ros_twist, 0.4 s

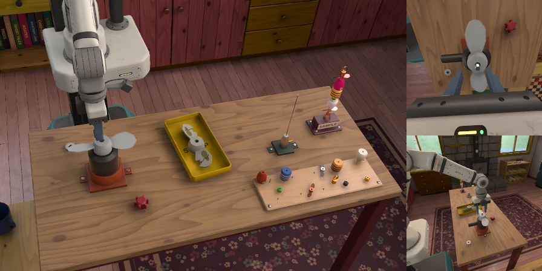R 590 -81 198, 1 0 -100, 100 -6 1, 46. Camera 1519 -212 1176, -61 30 -73, 36 93 7

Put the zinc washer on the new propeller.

twist: {linear: {x: -0.173, y: -0.093, z: -0.052}, angular: {x: -0.01, y: 0.00, z: 0.08}}
gripper: {position: 0.046}
